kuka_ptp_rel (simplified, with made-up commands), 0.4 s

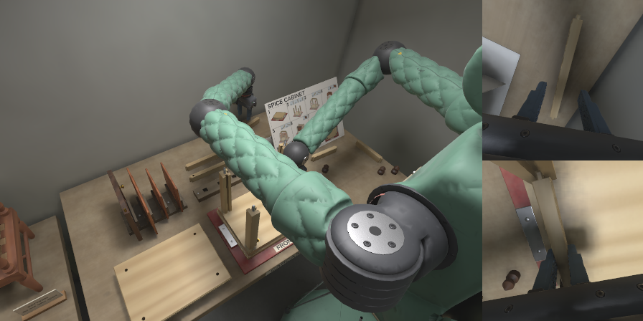R joints 83 28 -119 124 65 -68 102, 504 -16 74, 0 0 -100, -1 100 0, 17. L joints 81 4 -104 53 91 -73 -27, 955 -93 113, 0 0 -100, 97 24 0, 48. Torso joints 737. Base. Camera 28 512 998, 57 -36 -74, -53 -85 1

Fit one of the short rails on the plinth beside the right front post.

R: PTP_REL {A1 1.50, A2 0.26, A3 1.06, A4 1.50, A5 1.49, A6 -1.60, A7 0.39}
R: GRIP(34.0)
L: PTP_REL {A1 -3.91, A2 -1.77, A3 0.23, A4 -4.67, A5 -1.94, A6 2.13, A7 -2.15}
